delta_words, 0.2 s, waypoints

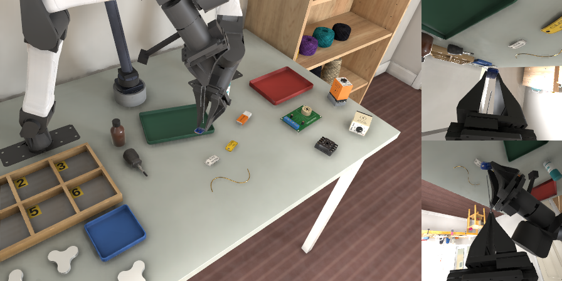R 21 469 656, 55 84 3, -7 1 100, 1. L 30 621 674, -37 59 -72, 89 2 -45, 21. Camera 710, 6 71 70, 100 -8 0

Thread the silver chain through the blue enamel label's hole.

R up 1 tipaway 0 L right 0 tipaway 0 close 10
